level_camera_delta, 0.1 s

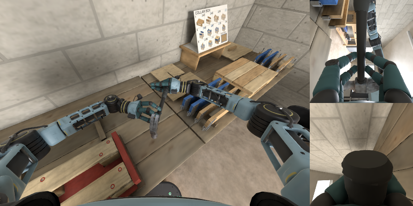R 3 412 474, -98 4 21, 4 100 -2, 0, tips 19 22 128, 19 32 141, -19 10 139, -19 -11 140. L 12 415 276, 97 1 -26, 0 -100 -1, 13, tips 19 14 130, 19 -15 131, -19 -15 131, -19 14 130. Base. Head 0 50. Camera 592, 0 77 63, 100 0 0

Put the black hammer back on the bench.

R500501499499500500517t500469512i500507499m500523501r500475500 L500500500500500500487t500476487i500536477m500536477r500466479 B500500500 E500500
